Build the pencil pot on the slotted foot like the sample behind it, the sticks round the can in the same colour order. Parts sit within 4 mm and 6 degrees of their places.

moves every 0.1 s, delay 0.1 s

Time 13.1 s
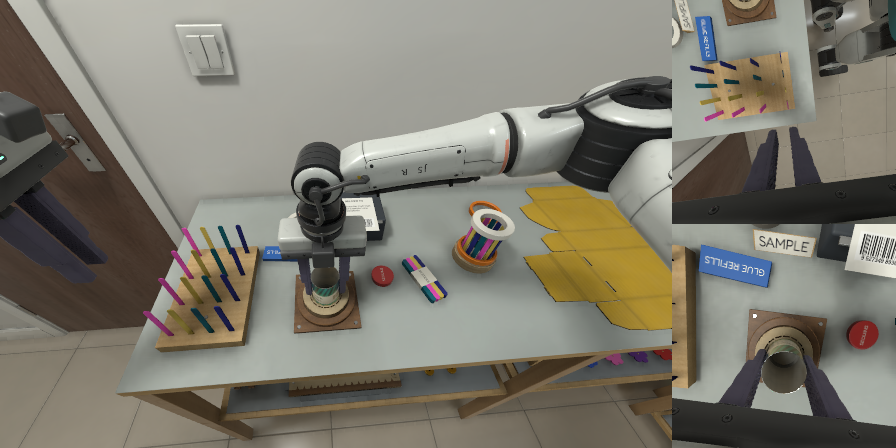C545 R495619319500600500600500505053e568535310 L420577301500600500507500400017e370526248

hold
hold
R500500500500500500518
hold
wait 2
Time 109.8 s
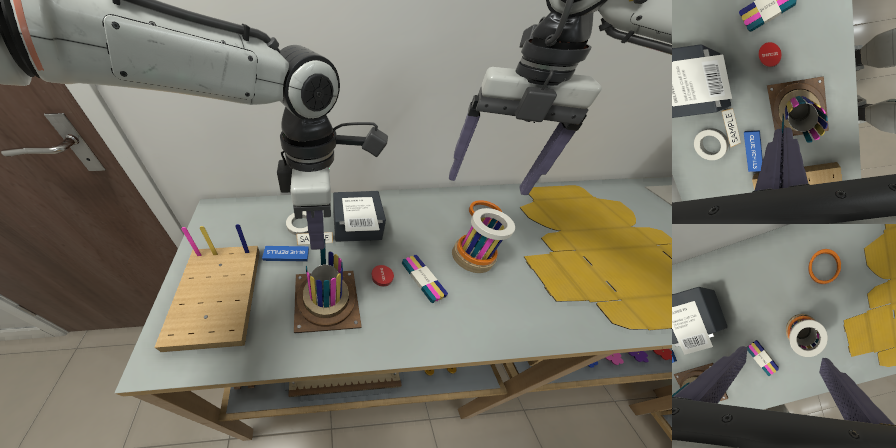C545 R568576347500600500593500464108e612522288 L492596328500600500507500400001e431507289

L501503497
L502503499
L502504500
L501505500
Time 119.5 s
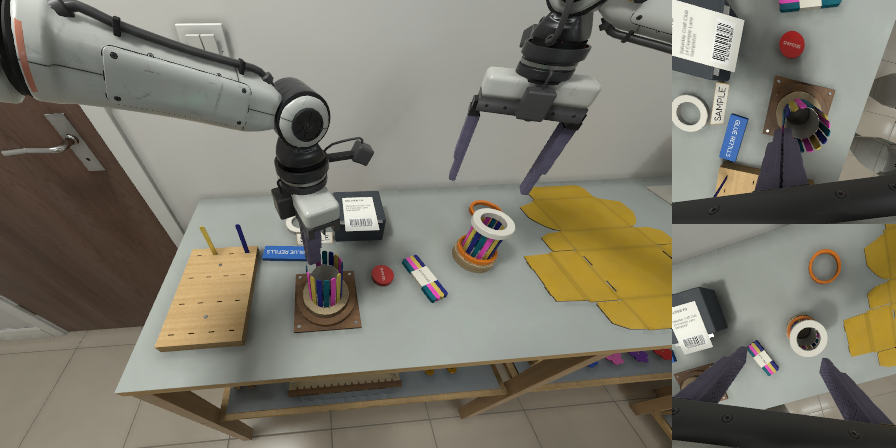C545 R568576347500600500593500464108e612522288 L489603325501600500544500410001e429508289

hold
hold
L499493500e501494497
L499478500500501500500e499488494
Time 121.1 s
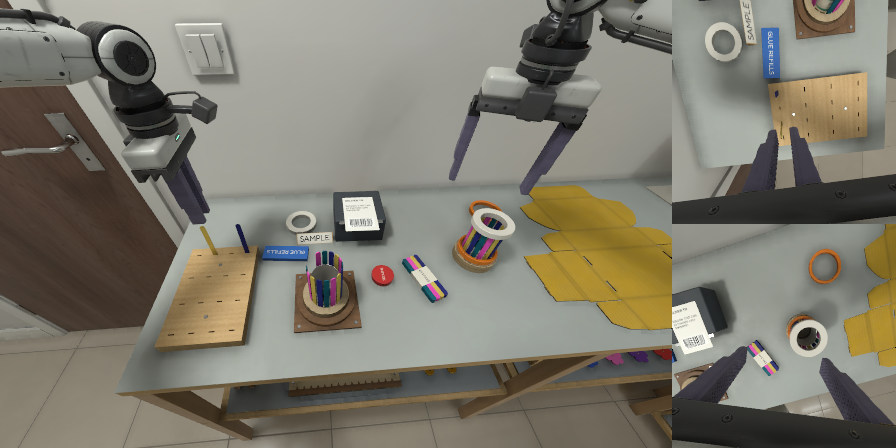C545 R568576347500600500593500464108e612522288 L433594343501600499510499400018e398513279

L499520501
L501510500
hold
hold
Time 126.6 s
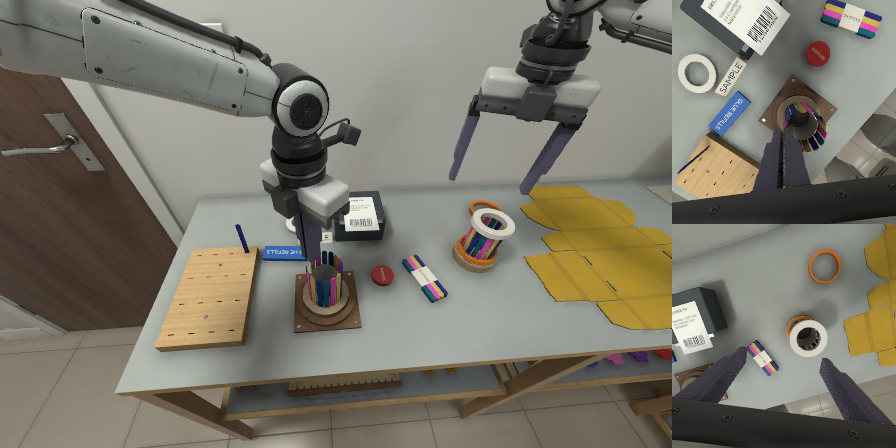C545 R568576347500600500593500464108e612522288 L489599324500600500576500435015e431501286

hold
L500499500
L499488501500503500500
L497475502500507500500
L481476510500515500500e484495494
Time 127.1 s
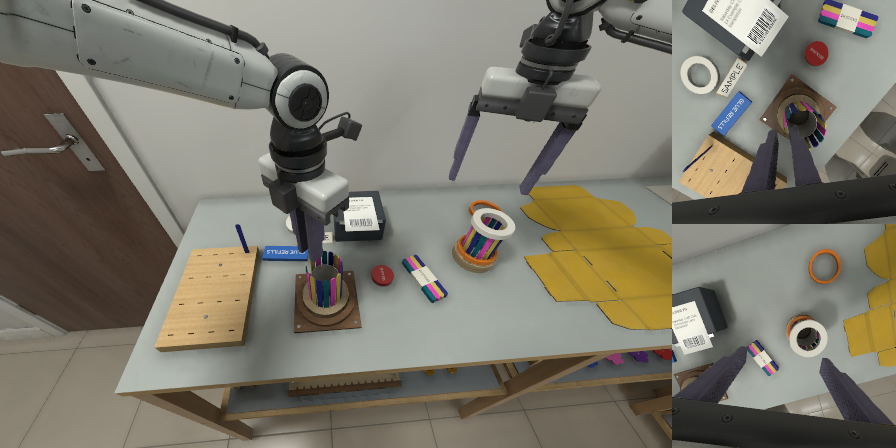C545 R568576347500600500593500464108e612522288 L488595324500600500574500432018e430501286

L461485521500524500500e472504496
L450494527500527500500e466512498
L446500528500527500500e467516499
L446502528500528500500e471517499
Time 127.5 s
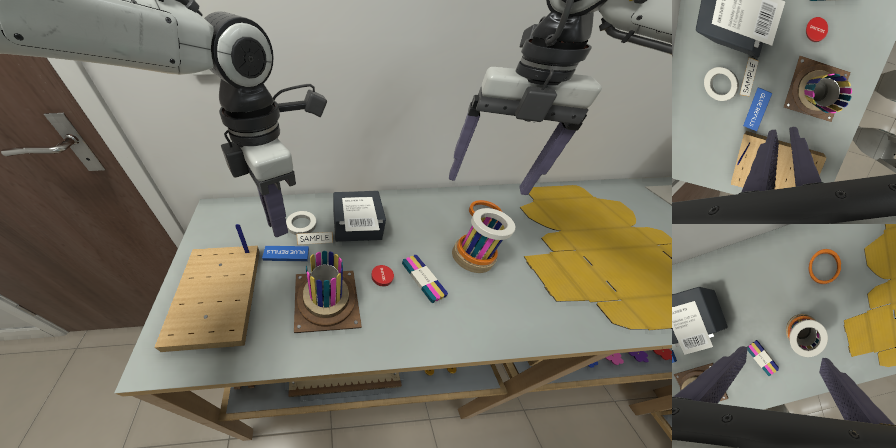C545 R568576347500600500593500464108e612522288 L471589334501600500546500411018e420502284

L447504528500528501500e477517499
L459515522500521501500
L475527514501513501500
L488529506501507501500
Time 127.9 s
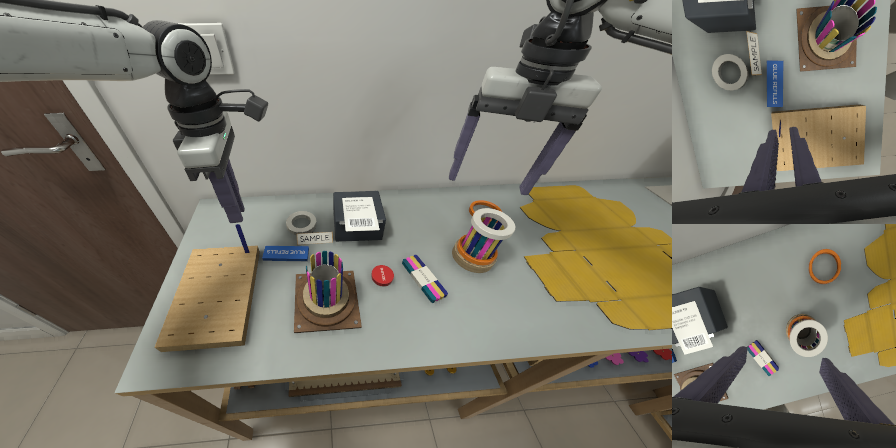C545 R568576347500600500593500464108e612522288 L451594344501600499512499401018e409510284

L496525502
L500516500
hold
hold
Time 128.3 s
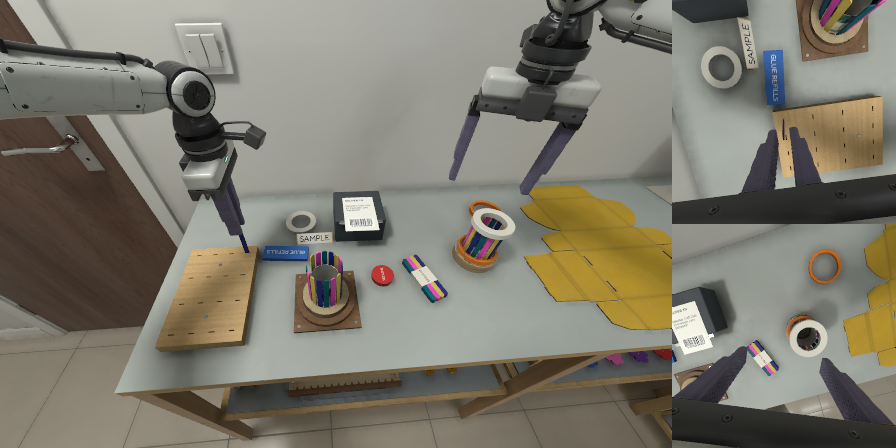C545 R568576347500600500593500464108e612522288 L449603345500600500508500400018e407516286

hold
L500500500500500500482
hold
hold
hold
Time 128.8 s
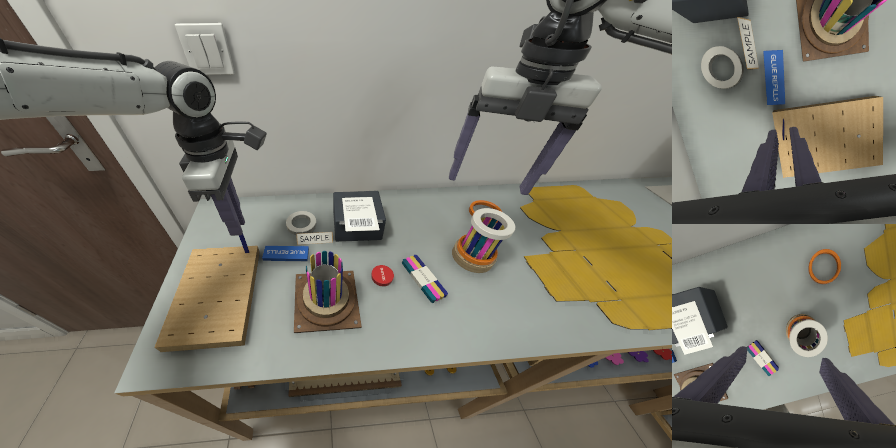C545 R568576347500600500593500464108e612522288 L449603345500600500508500400010e407516286

hold
hold
L500494500
L500479500e501489496
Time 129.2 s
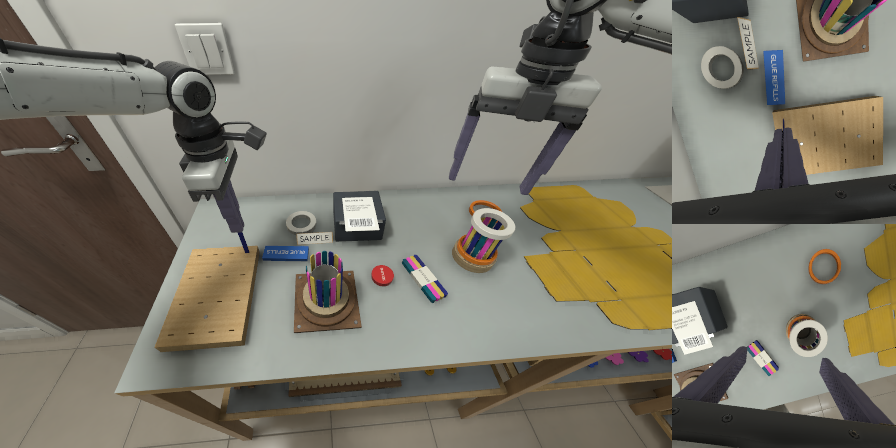C545 R568576347500600500593500464108e612522288 L449603345500600500508500400001e407516286

L500461501500495500500e503481493
L501446501500484500500e506475491
L503439499500474499500e507472489
L508440494500467499500e510471488
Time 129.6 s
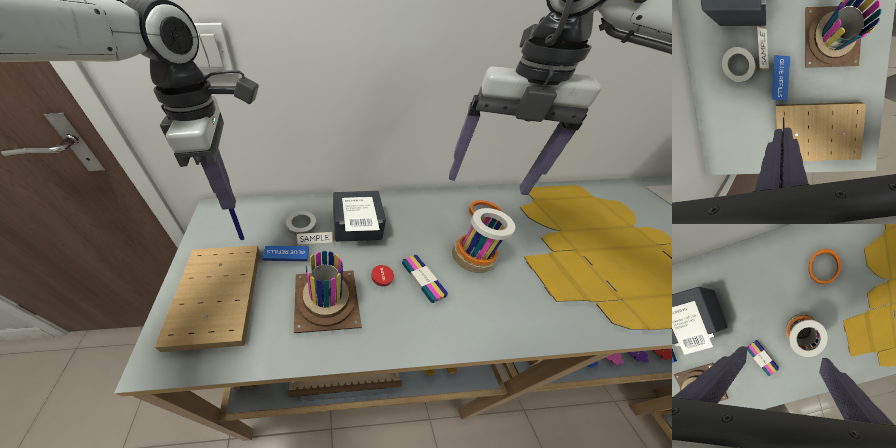C545 R568576347500600500593500464108e612522288 L449584345500600500525500403001e408509283

L519452487500465500500e513473488
L536474476500466500500e516475489
L549492467500466500500e519476490
L553499463500466500500e518483494
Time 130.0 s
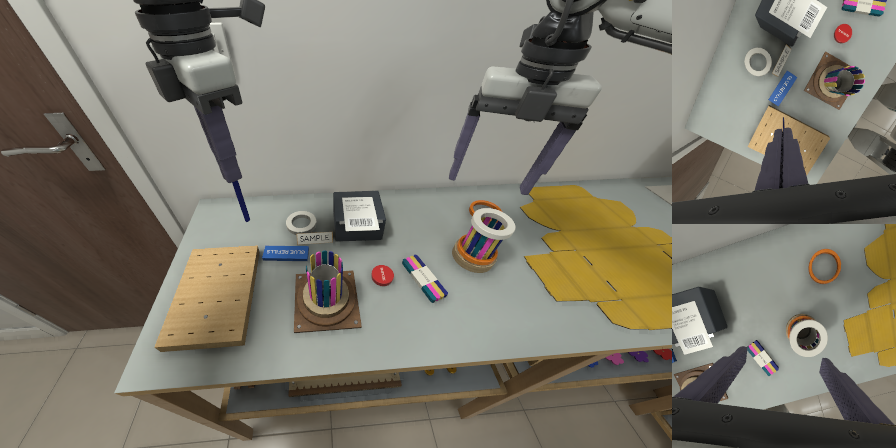C545 R568576347500600500593500464108e612521288 L461567337500600501570501429001e414496278

L550507465500469499500e518490499
L543525472500475499500
L533540480499483499500
L519550489499492499500e513511513
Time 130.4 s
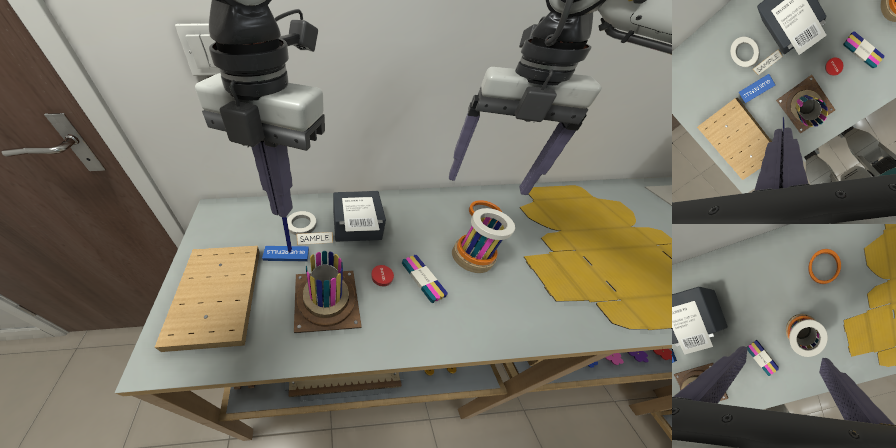C545 R568576347500600500593500464108e612522288 L480572325500600502592501461001e423490277

L508550496e508513513
L504539498e505513511
L502524499500500499500e502509507
L501511500
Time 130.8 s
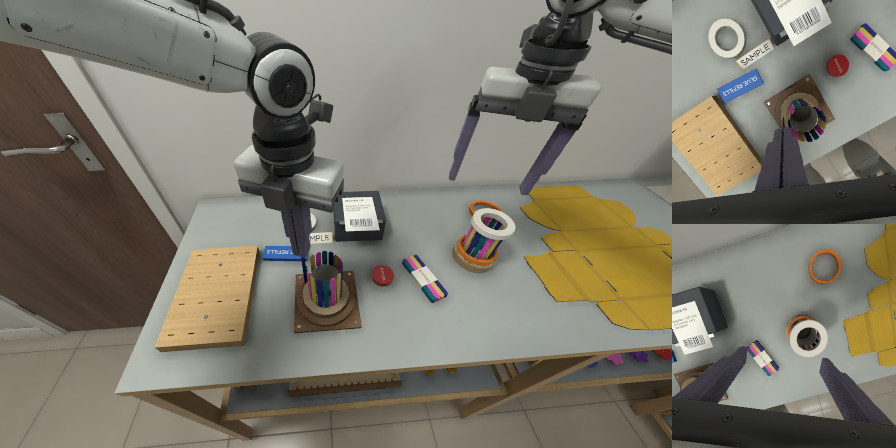C545 R568576347500600500593500464108e612521288 L486593321500600501595500468001e428495282

hold
hold
hold
L502500500
L504501500
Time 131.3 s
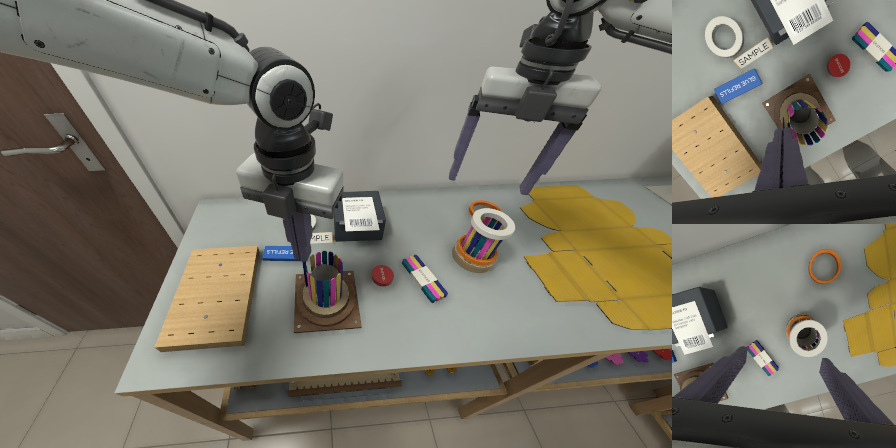C545 R568576347500600500593500464108e612522288 L486595321501600501595500468001e428497283

L504503500
L503503500
L501503500
L500504500
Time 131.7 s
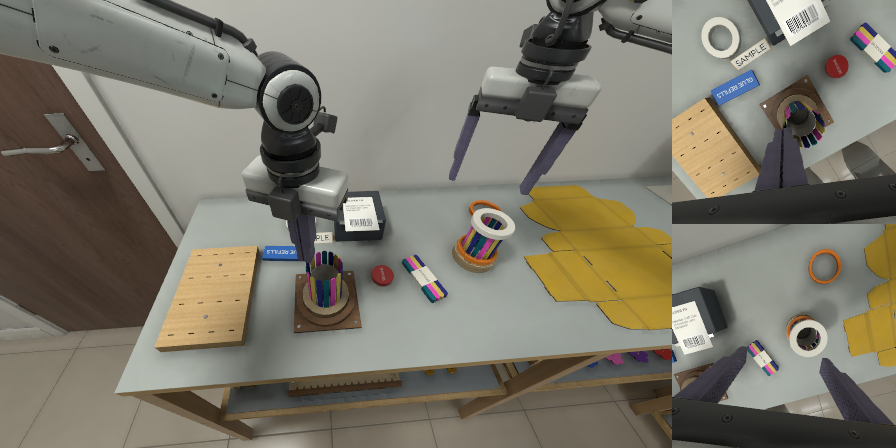C545 R568576347500600500593500464108e612522288 L487596321501600501595500468001e429497283

L500505500
L500505500
L500504500
L500504500
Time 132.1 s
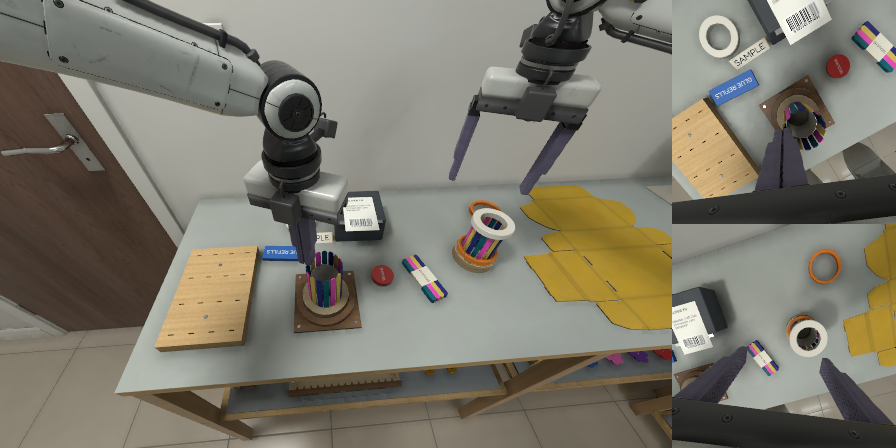C545 R568576347500600500593500464108e612522288 L487598321501600501595500468001e429498284

L500503500
hold
hold
L500500500500500500517
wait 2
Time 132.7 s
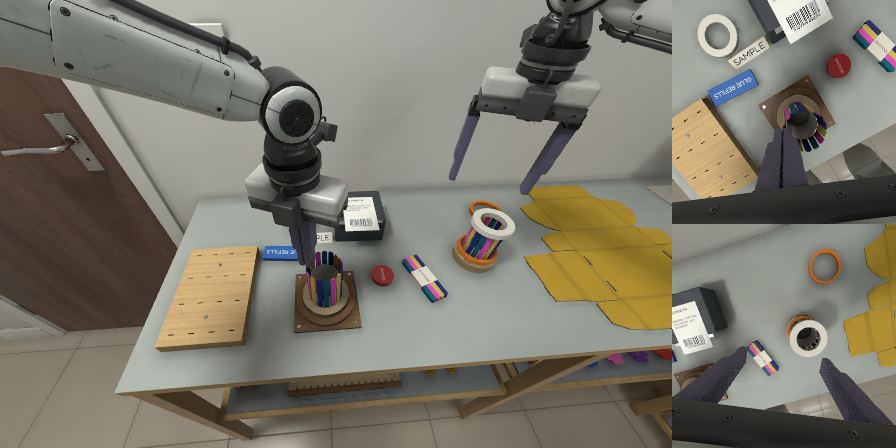C545 R568576347500600500593500464108e612522288 L487599321501600501595500468001e429499284

hold
hold
hold
hold
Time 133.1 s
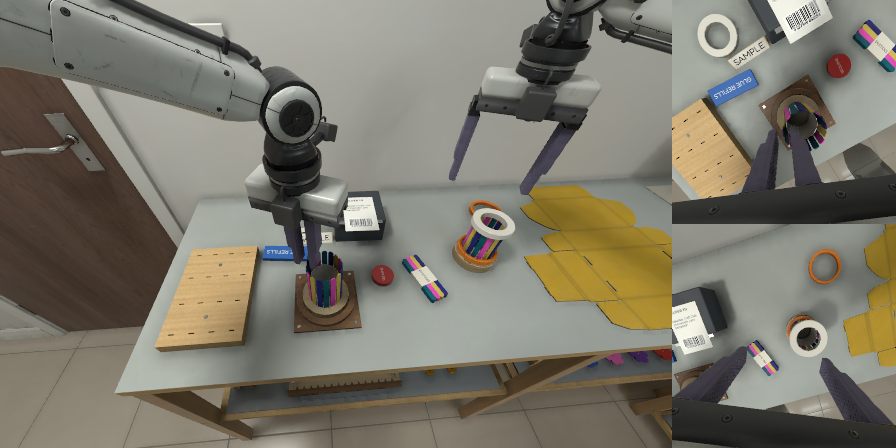C545 R568576347500600500593500464108e612522288 L487599321501600501595500468018e429499284

R505505505501500500500 L499491501
R514513513503500499500 L496477501
R523522522505500498500 L481472503e483488488
R530528530507500498500 L461476505500501500540e470490484
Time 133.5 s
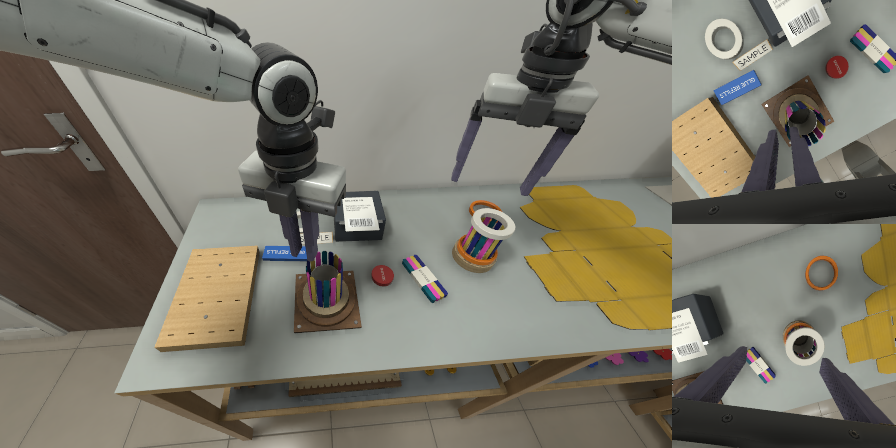C545 R572580351501600503594500465108e613523288 L486592322501600502595500468018e428497283

R534532534508500497500 L447482507499501500540e458500485
R535533534508500497500 L442487508499501501540e452510487
R535533535508500497500 L441490508499501501540e456511485
R536534534507501497500 L441490508499501501540
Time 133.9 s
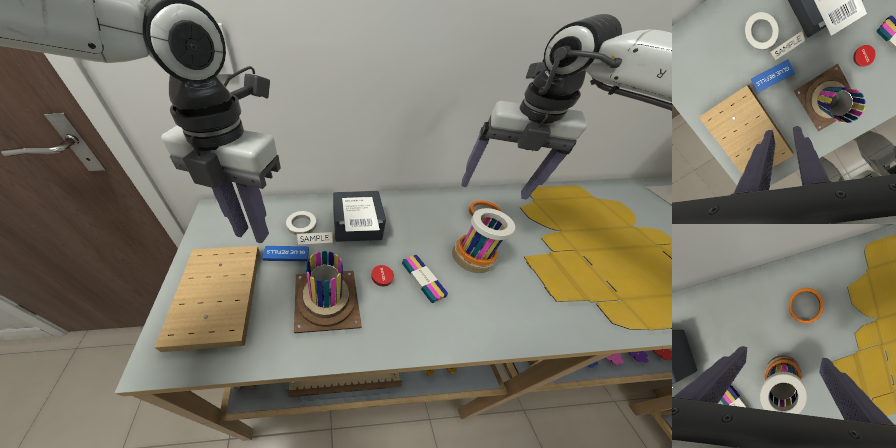C545 R585593364504599512593500465108e614529288 L465585324501600501594500467028e410497276

R534535533507500497500 L441490508500501501540e462515483
R531535532508500497500 L441490509500501501536e466516483
R522532525507500497500 L441491508e474511483
R512526515 L444490508499501501500e477513486
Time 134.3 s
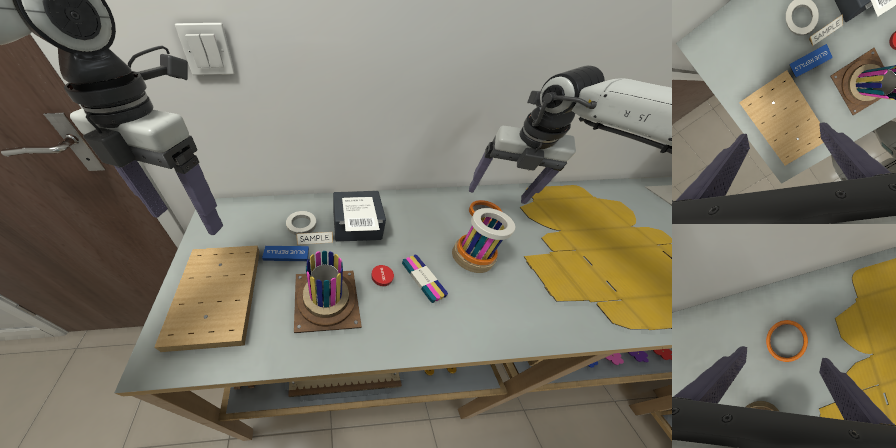C545 R602610380509597523593500464108e612536291 L436580328501600501594500465104e393503268

R504516507 L453491507e481515490
R500506503501500500500 L466494505e489509493
L481496502
L494497501
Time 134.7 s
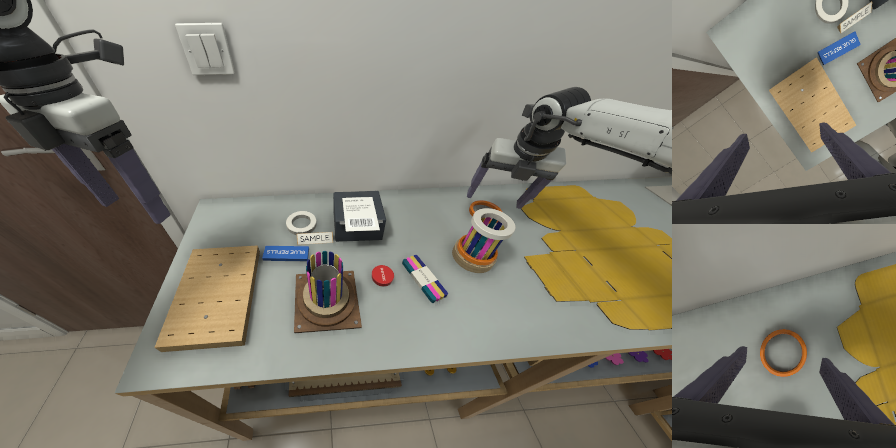C545 R603616383510596525593500464108e610539293 L417577331501600500593499464104e385508263

hold
hold
R500502500
R501509502
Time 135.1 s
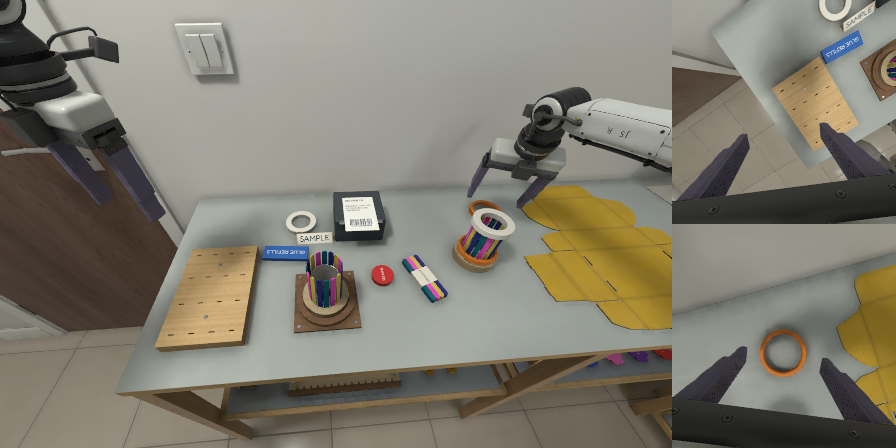C545 R603616383510596525593500464108e610539293 L416576331500600500593500464104e385508263

R501518505
R501523506
R502524506501500500494
R502519505
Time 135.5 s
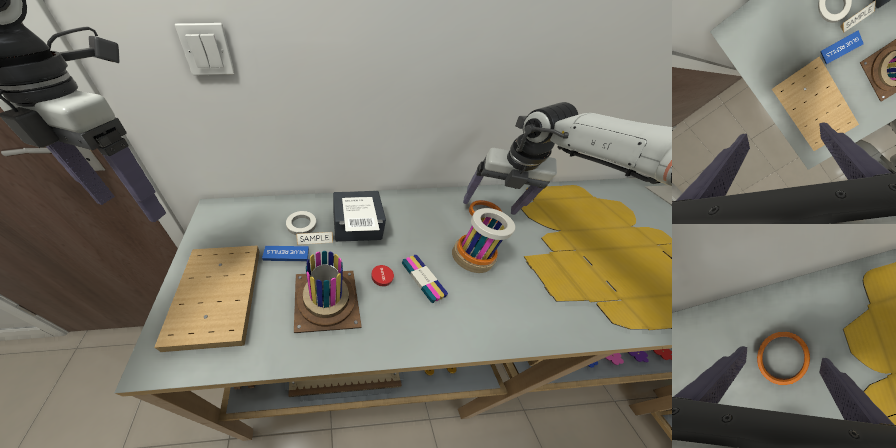C545 R604624385510596525593500464108e608543295 L416576331500600500593500464104e385508263

R501513504500500500500
R501507502
R500502501500500500494
R500500500
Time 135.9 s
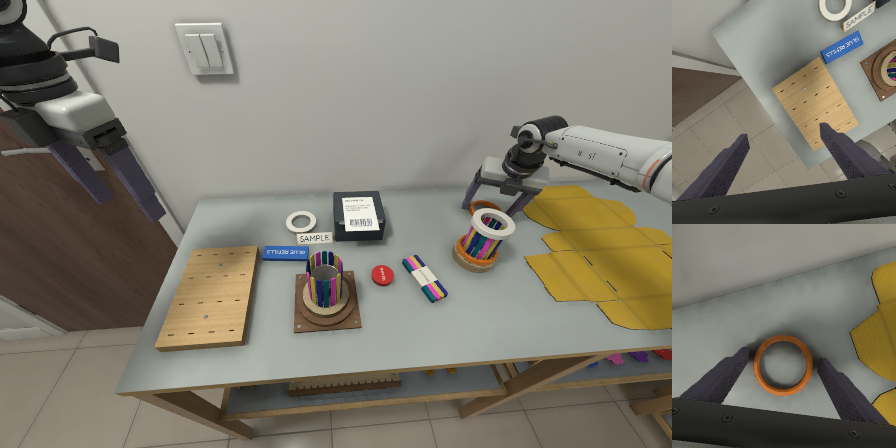C545 R605629386510596525593500464095e606546296 L416576331500600500593500464104e385508263

R500500500500500500494
R500500500
R499500500500500500494
hold
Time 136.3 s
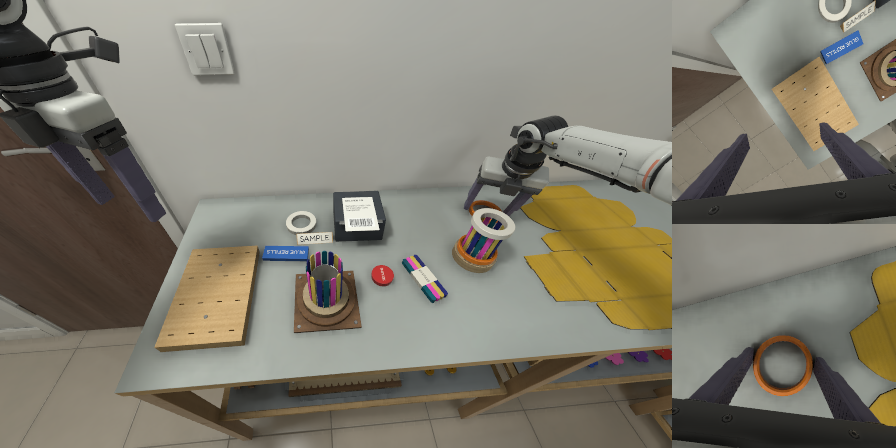C545 R605629386510596526593500464083e605546296 L416576331500600500593500464104e385508263

R500500500500500500494
hold
R500497500500500500494
R500485500
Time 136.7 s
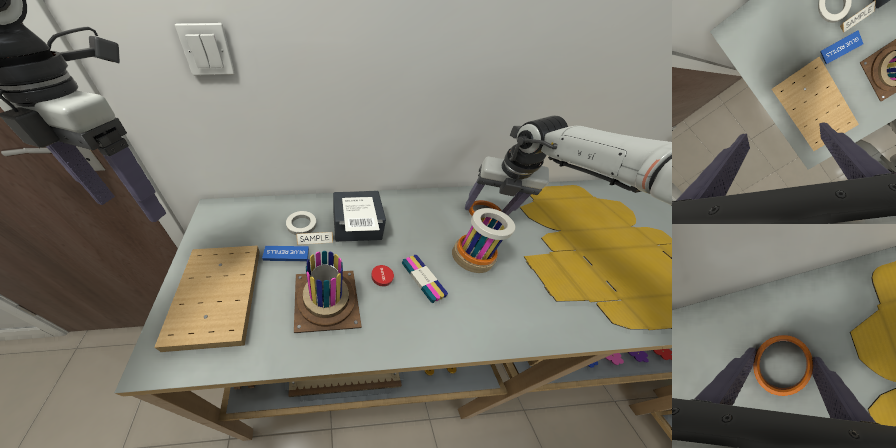C545 R605629386510596526593500464083e605546296 L416576331500600500593500464104e385508263

R500470500
R499454499
R497444498
R489443493
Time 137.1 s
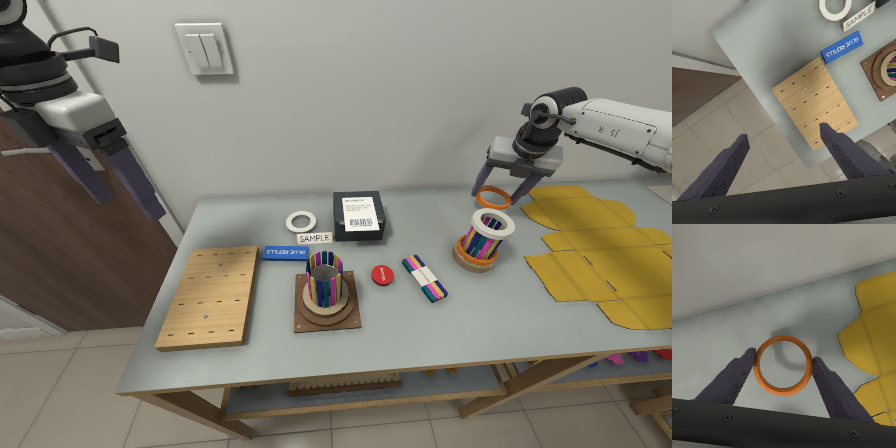C545 R604616386510596526593500464083e608541295 L416576331500600500593500464104e385508263

R479449486e506473493
R466461479
R456475473
R451488470
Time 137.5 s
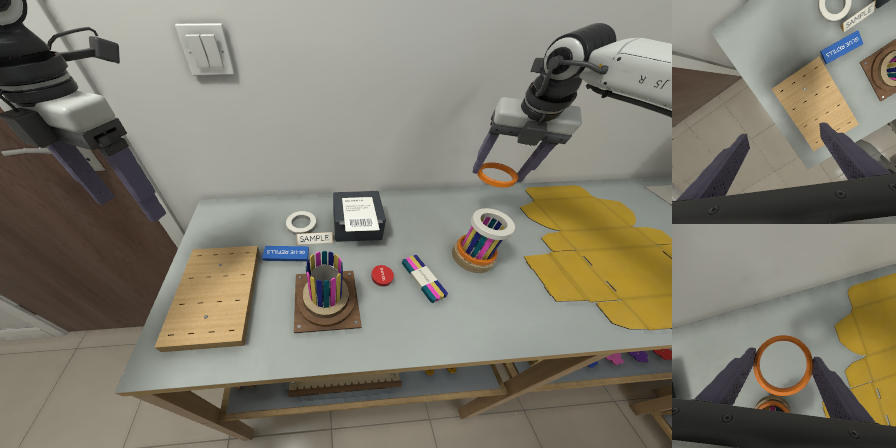C545 R592593379510596526593500464083e611530291 L416576331500600500593500464104e385508263

R448496469
R447499468
R446500468
R446500468e488492508
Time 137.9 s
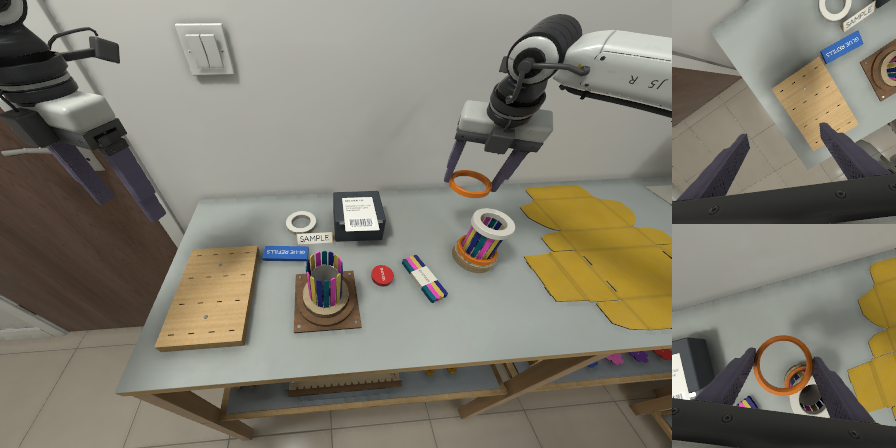C545 R570590365511596526593500464083e612527290 L416576331500600500593500464104e385508263

R446500469e483490511
R447499468
R447499468
R447499469
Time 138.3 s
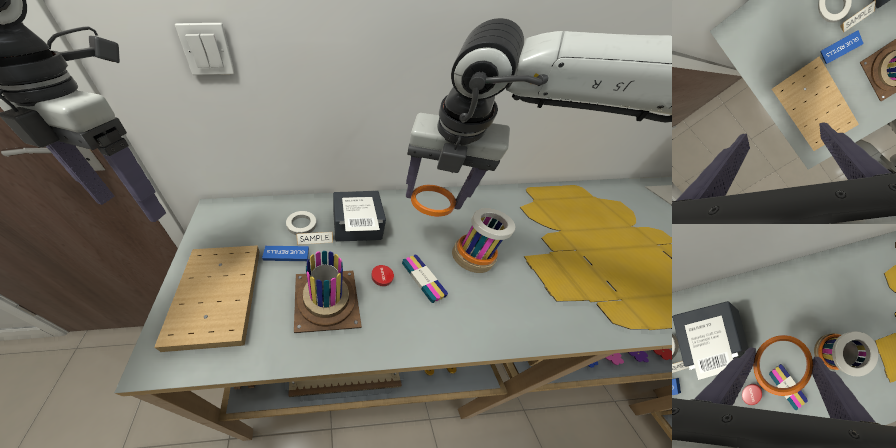C545 R546589351510596526593500464083e605523294 L416576331500600500593500464104e385508263

R448499469
R448499468
R448499468e460489514
R447500469
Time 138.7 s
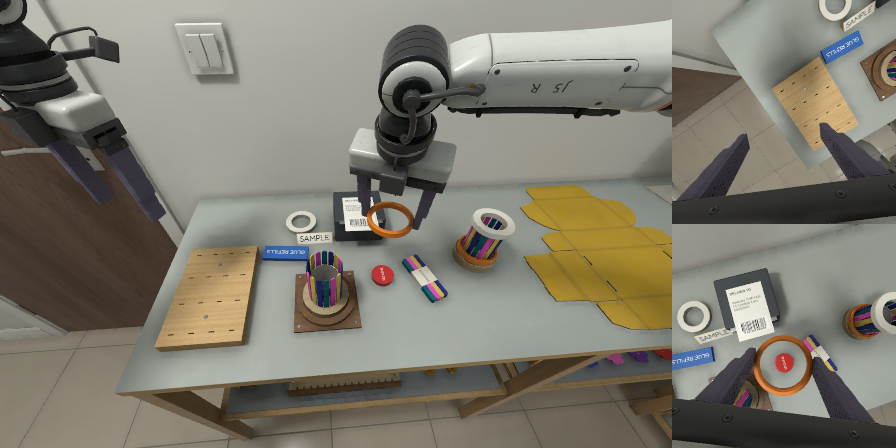C545 R522589337510596526593500464083e591520301 L416576331500600500593500464104e385508263

R448501470
R452505471
R458509474
R473514484
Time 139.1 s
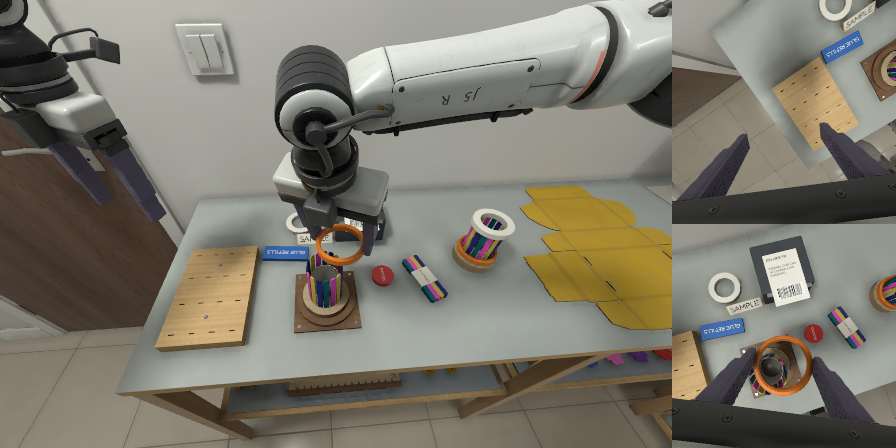C545 R500591323511596526593499464083e570517306 L416577331500600500593500464104e385508263

R489517494
R498512499
hold
hold
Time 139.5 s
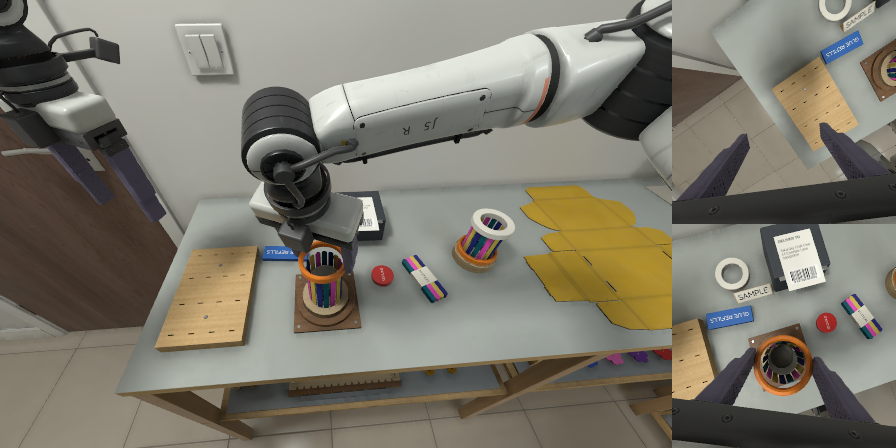C545 R495596320510596526593500464083e562519308 L416577331500600500593500464104e385508263

hold
R501507500
R501514500
R500517500
R500520500
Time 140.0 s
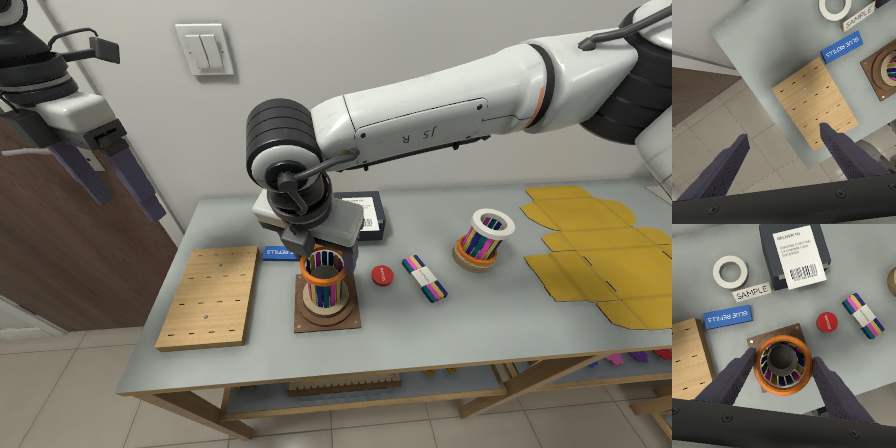C545 R496598320510596526593500464083e563521308 L416576331500600500593500464104e385508263

R500528500
R500534500
R500533500e496515503
R500528500e496513502
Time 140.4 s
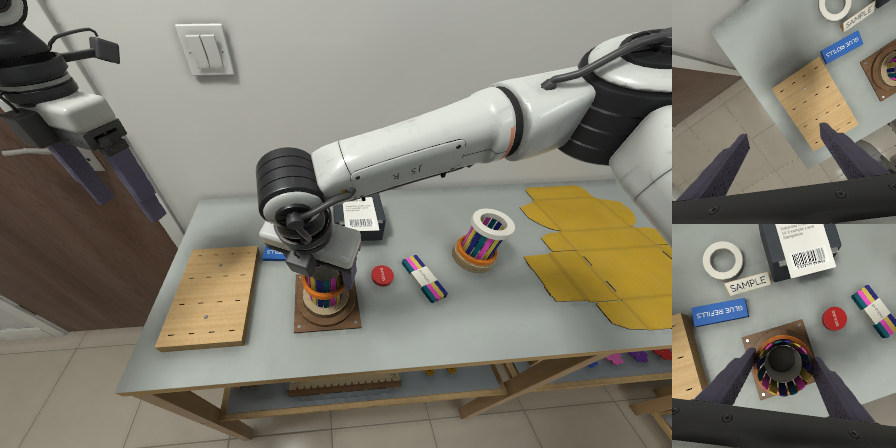C545 R496611320510596526593500464083e561527310 L416577331500600500593500464104e385508263

R500521500e496508501
R500513500e499507501
R500506500e500505501
Re500501500
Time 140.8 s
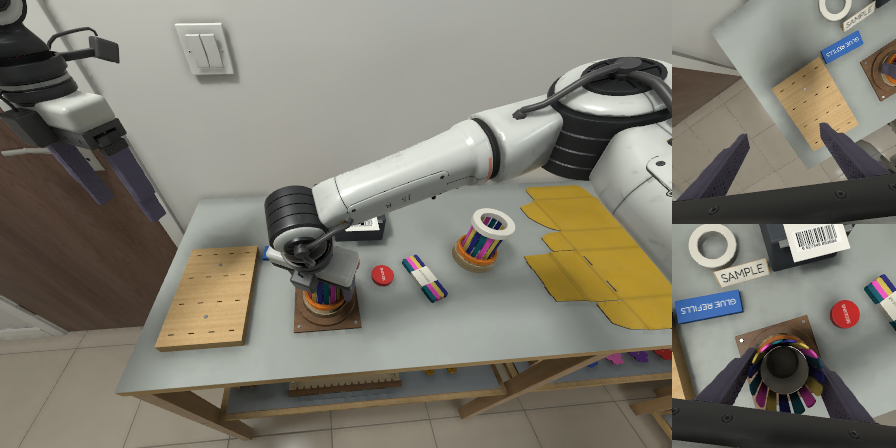C545 R496621320510596526593500464083e560532310 L416576331500600500593500464104e385508263

hold
hold
hold
L500500500
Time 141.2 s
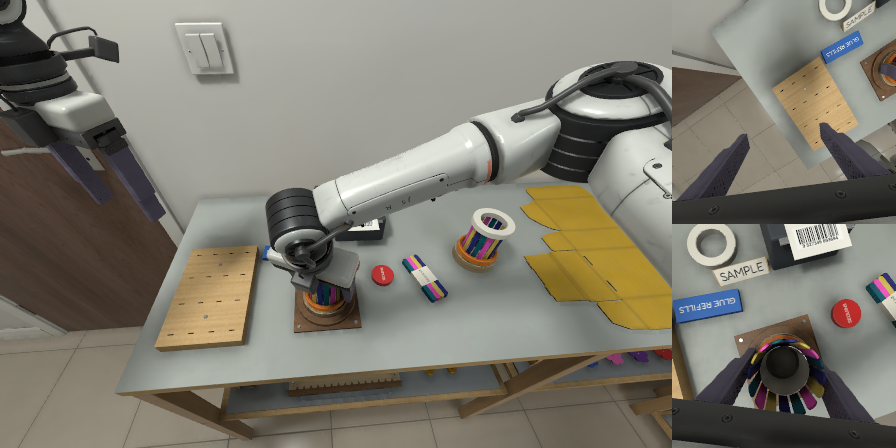C545 R496621320510596526593500464083e560532310 L416576331500600500593500464104e385508263

R500500500500500500519
hold
hold
hold
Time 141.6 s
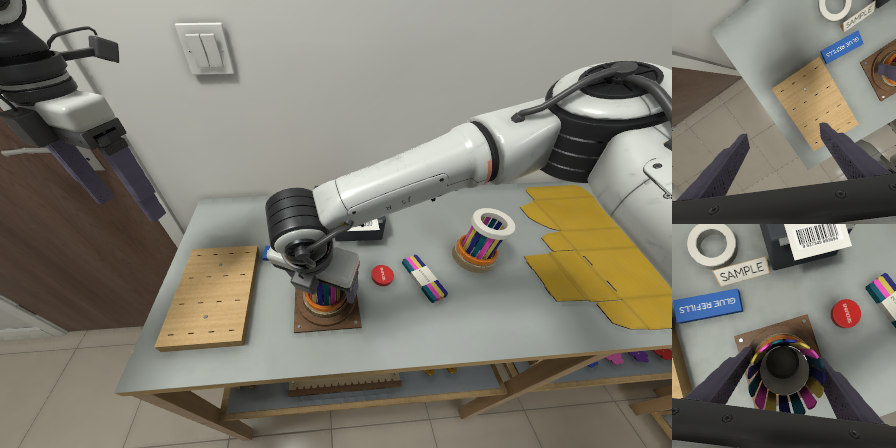C545 R496621320510596526593500464102e560532310 L416576331500600500593500464104e385508263

hold
hold
R500492500 L506504504501500499500
R500478500 L518510512502500499500
R500463500499500500500 L531516520504500499500
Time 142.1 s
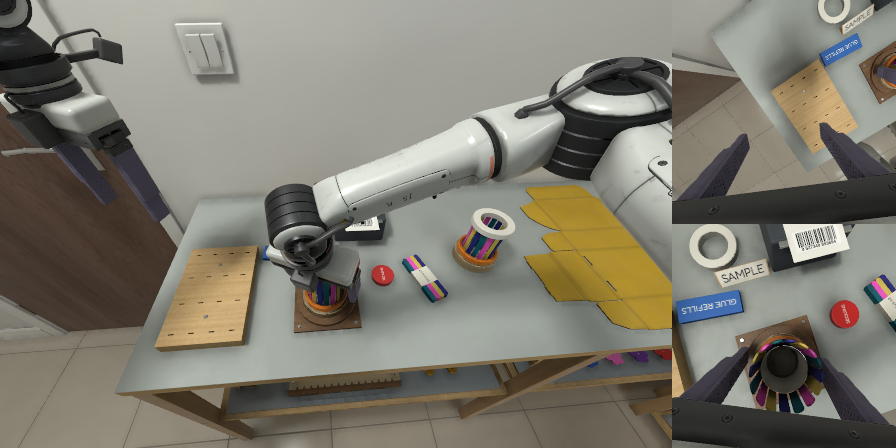C545 R496618320510596526593500464102e560531310 L418578332501600501593500464104e385508264

R500450500497500501500 L541522527505500498500e520503524
R505444500496500501500 L546526531506500497500e525505528
R515446501496500501500 L548527532507500497500e527508528
R530458505496500502500 L549526532507500498500e529512528
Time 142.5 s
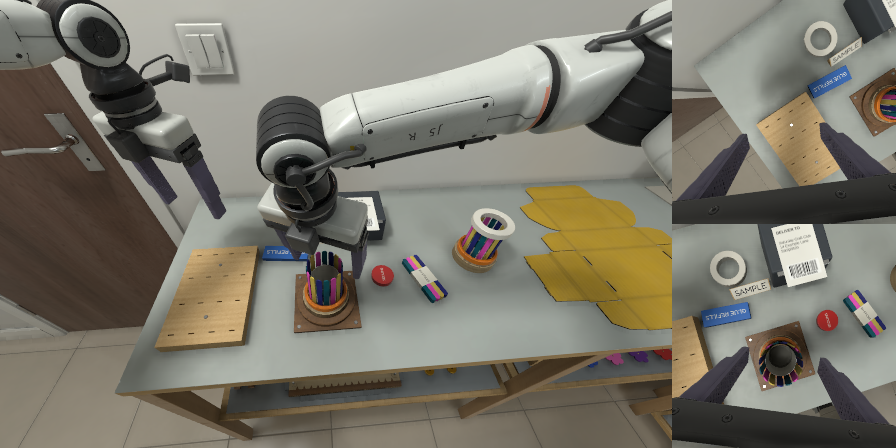C545 R497596320508597522593500464102e565521308 L437588345503600508593500464104e394510274

R546475508496500502500 L549526532507500498500e532513527
R556488510496500501500 L549526533507500497500e534515526
R558492510496501501500 L548526532506500497500e537518525
R558492510496501501500 L546528531506500497500e538520522
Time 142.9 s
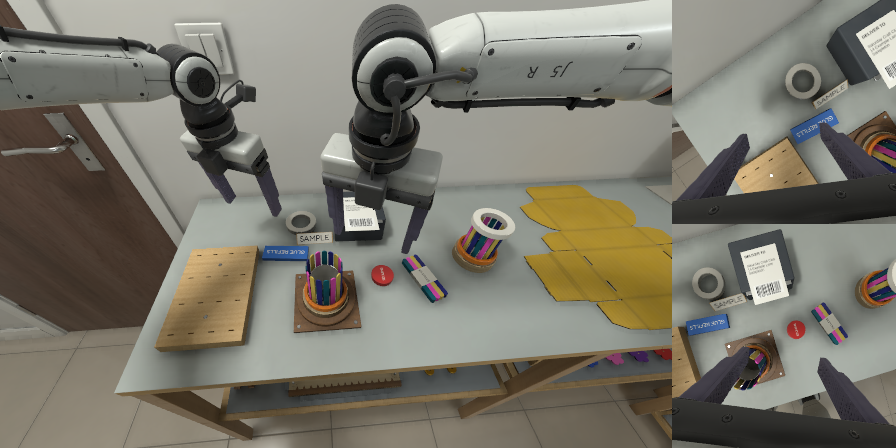C545 R518586324505599516593501464102e586517303 L458600359507598517593500464104e408516286

R558492510495500501500 L544530531507500498500
R558492510494500501500 L534529526506500498500
R558492509494500501500 L519526517
R557491509494500501500 L506518509502500499500
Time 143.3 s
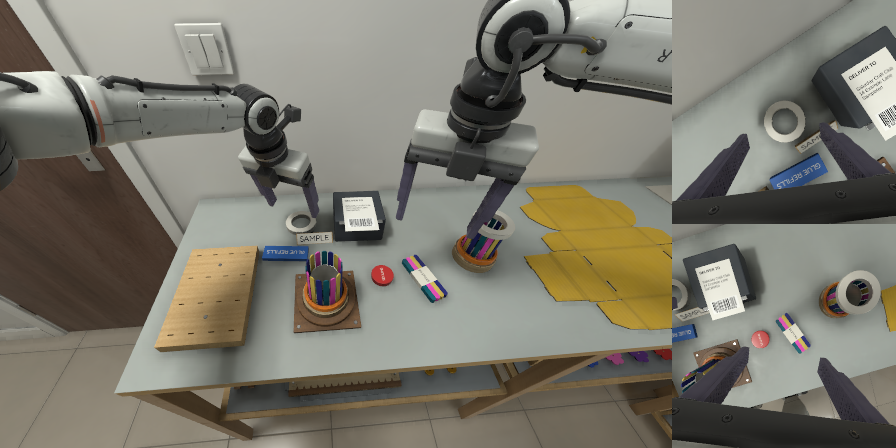C545 R544582328502600508593501464102e608522292 L475612370510597524593500464104e425526295

R555491509494500501500e525505476 L501508504
R547491507496500501500
R533490506498500500500
R519492504
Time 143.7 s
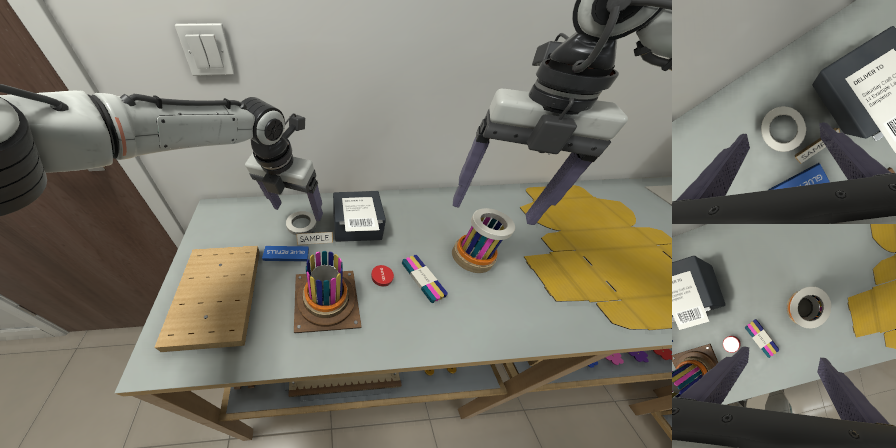C545 R567578332499600501593501464102e619525281 L476616372510596525593500464104e427530296

hold
hold
R500500500
R500500500
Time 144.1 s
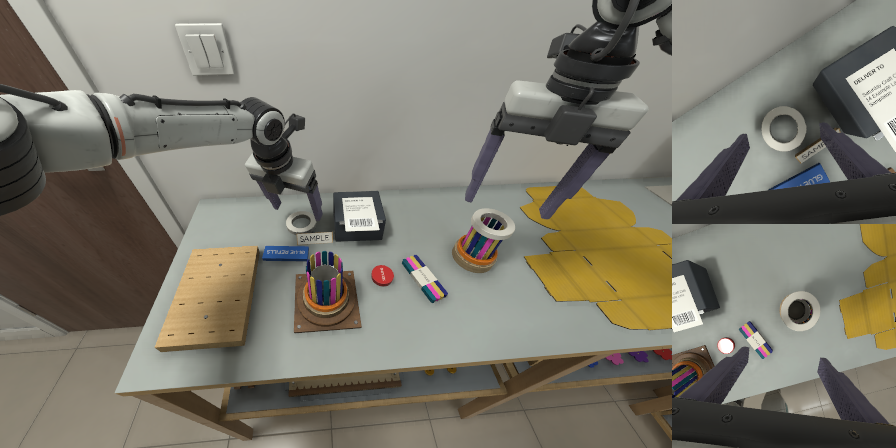C545 R570576332500600500593500464102e621525280 L476616372510596525593500464104e427530296

L500505501
L501514503
L502521505
L502524506
